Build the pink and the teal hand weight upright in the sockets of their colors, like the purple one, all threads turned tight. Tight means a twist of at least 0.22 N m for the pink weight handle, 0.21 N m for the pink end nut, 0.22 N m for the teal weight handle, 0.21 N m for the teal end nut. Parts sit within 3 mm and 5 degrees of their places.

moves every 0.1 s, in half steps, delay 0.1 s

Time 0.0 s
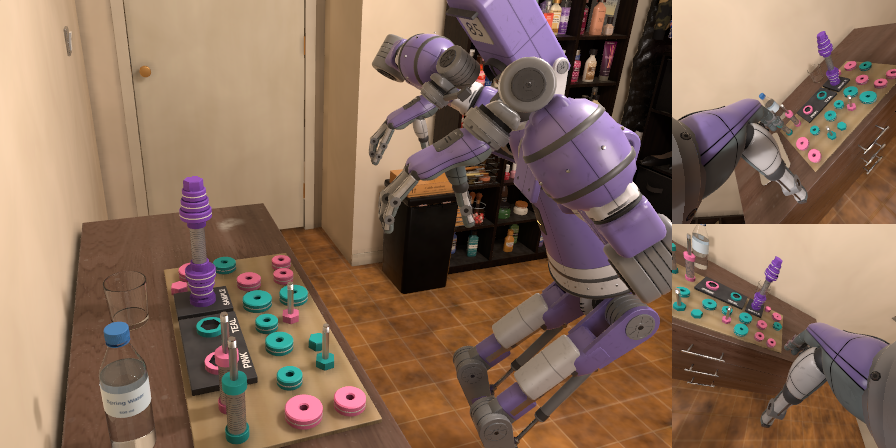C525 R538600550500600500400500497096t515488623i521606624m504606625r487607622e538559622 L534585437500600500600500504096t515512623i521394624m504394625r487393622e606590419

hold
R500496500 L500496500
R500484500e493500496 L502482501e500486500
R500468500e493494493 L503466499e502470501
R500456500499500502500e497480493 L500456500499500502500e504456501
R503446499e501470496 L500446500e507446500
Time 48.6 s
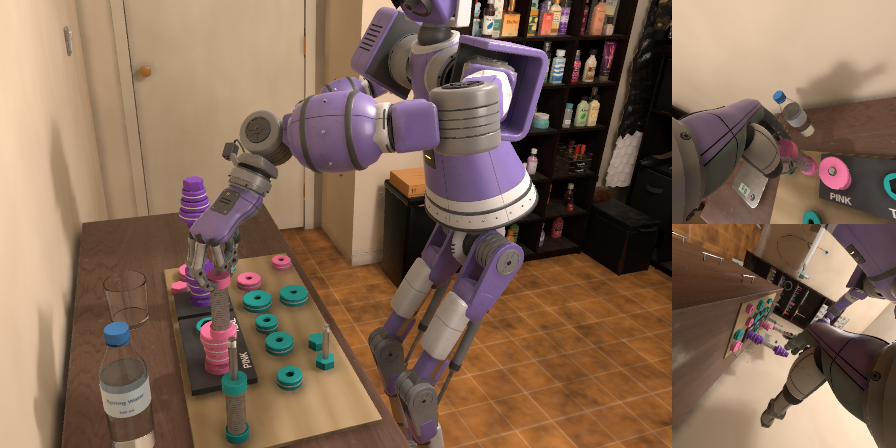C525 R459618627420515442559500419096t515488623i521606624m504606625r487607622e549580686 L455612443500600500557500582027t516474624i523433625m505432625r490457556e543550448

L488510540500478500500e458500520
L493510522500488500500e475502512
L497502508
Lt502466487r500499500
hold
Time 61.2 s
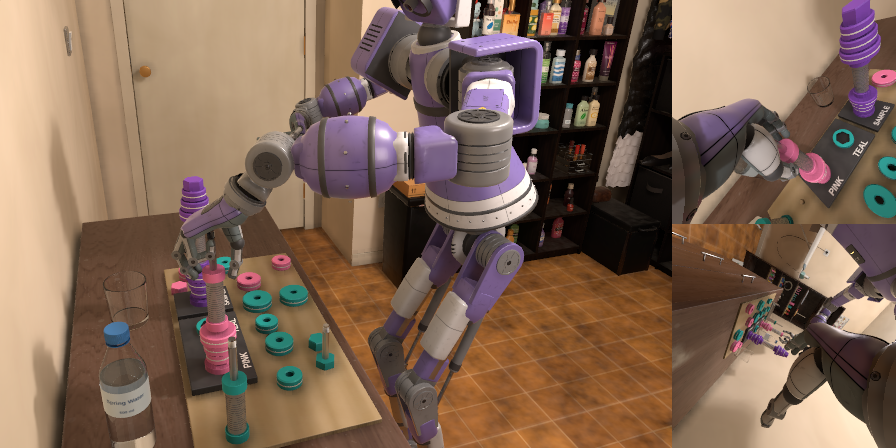C525 R459618627420515442559500419096t515488623i521606624m504606625r487607622e549580686 L453616452501600500600499499045t515483625i524424625m507423626r490460561e550560445

L500500500500408500500
L497500501499402502500
L498500499498396499500r500500501
L498500499498390499500e420502533
L498500499498392499500
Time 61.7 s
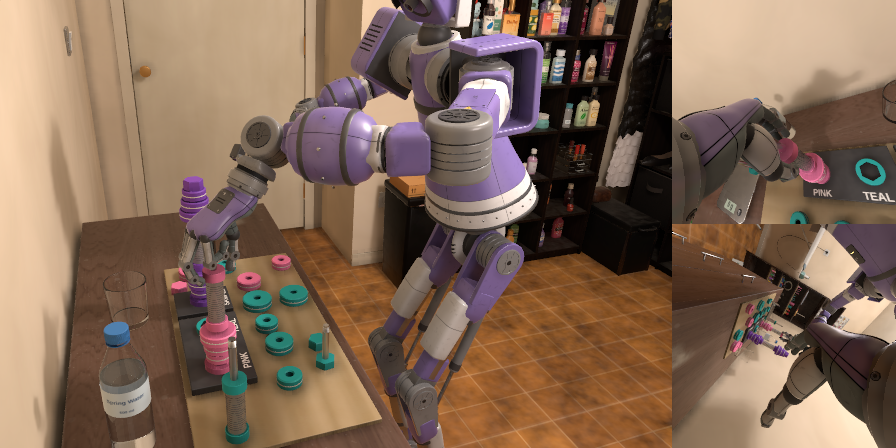C525 R459618627420515442559500419096t515488623i521606624m504606625r487607622e549580686 L452616452500600501565500576046t516484625i524423625m507423625r490460565e541561448

L500500500498390499500
L502502501499392497500t499498500i500501500m500501500e414508560
L500502500499392497500t499493500i500507500m500506500
L501500503499392497500t500488500i500512500m500511500e418494573
L502504504501436498500t500488500i500512500m500511500e451480544
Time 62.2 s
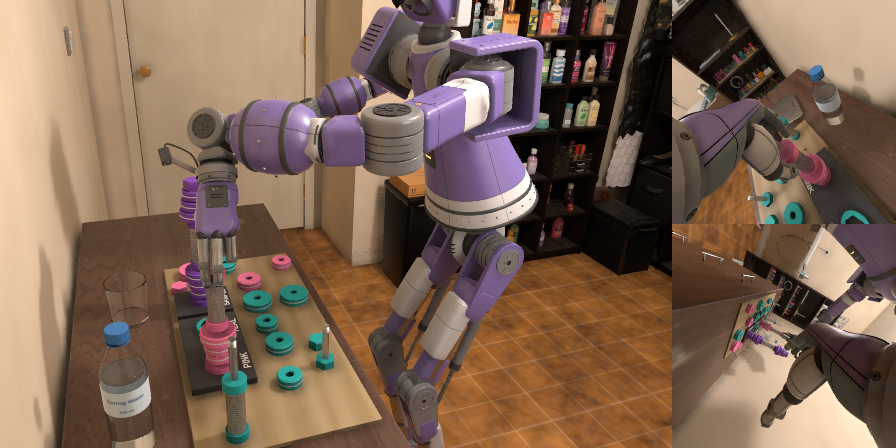C525 R459618627420515442559500419096t515488623i521606624m504606625r487607622e549580686 L452615451499600500470500596042t515482625i524425625m507425625r490460566e519563462

L500496500500496500500t500489500i499506500m500511500
L501498498500548500500t501496499i499501499m499501499
L500500500500586500500t502490496i499504498m499502497r500500497e559484443
L500500500500604500500t501485495i499507498m499504497
L502500501500608500500m500506498r500500497
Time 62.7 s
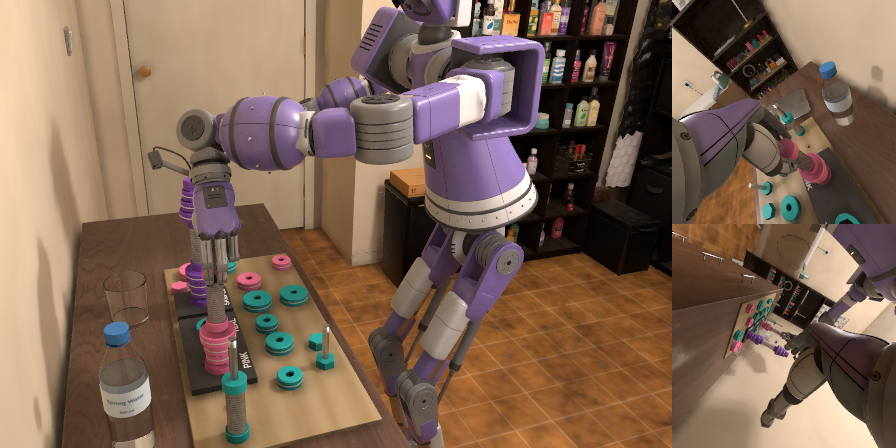C525 R459618627420515442559500419096t515488623i521606624m504606625r487607622e549580686 L452616452500600500476500597030t516476625i524431626m506431625r490460565e520559461

L502498501502608501500t500486497i499509498m500507498r500500497
L500498500502608501500
L500498500502608501500r500500497
L500498500502606501500
L500498500502600501500t499485496r500499497e554494481
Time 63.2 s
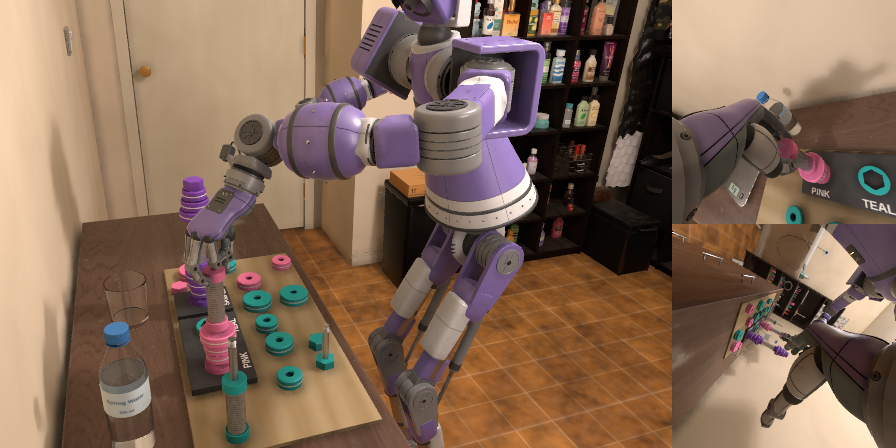C525 R459618627420515442559500419096t515488623i521606624m504606625r487607622e549580686 L452616452500600500562500579029t516475624i524432626m506431625r490459561e542558448

L500498500502588501500
L498498499502582501500
L499498497502580501500r500499498
L499498497500580500500
L498498499500582500500
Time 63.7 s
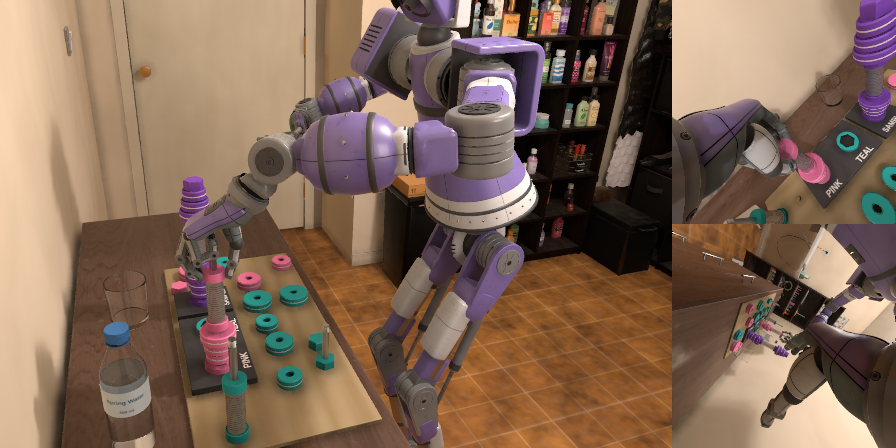C525 R459618627420515442559500419096t515488623i521606624m504606625r487607622e549580686 L453616452500600500600500497029t515475624i524432626m506431625r490458557e550558445

L497498501500584500500
L498498499500588500500
L500498500500590500500
L500498500500588500500
L499498502500566500500
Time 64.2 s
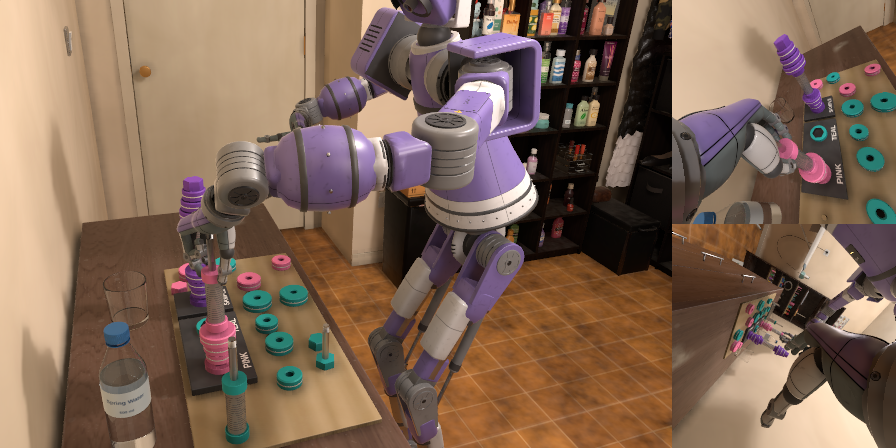C525 R459618627420515442559500419096t515488623i521606624m504606625r487607622e549580686 L452616452500600500573500432029t515475624i524432626m506431625r490458556e536564451

L501498503500530500500
L502498501498508499500
hold
hold
hold
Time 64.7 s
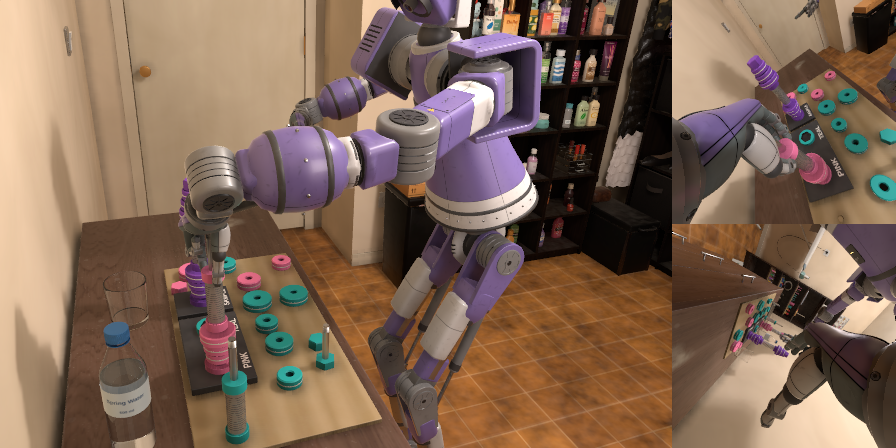C525 R459618627420515442559500419096t515488623i521606624m504606625r487607622e549580686 L452616452500600500543500410029t515475624i524432626m506431625r490458556e526564457

L499496502
hold
hold
L500496500500488500500t500490498i499506499m500505499r500499500
L500496500500468500500t500497500i500502500m500501500r500499500
